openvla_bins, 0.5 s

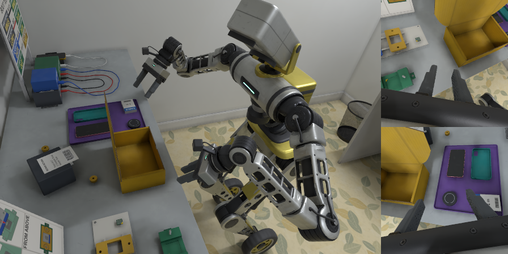R -195 -151 1137, -60 79 13, -61 -55 57, 80. L -19 139 823, -72 38 58, 27 -62 74, 30. Base. Camera 817, 7 -75 -66

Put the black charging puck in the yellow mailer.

122 142 140 131 121 118 185 128 128 128 128 128 128 69 128 128 128
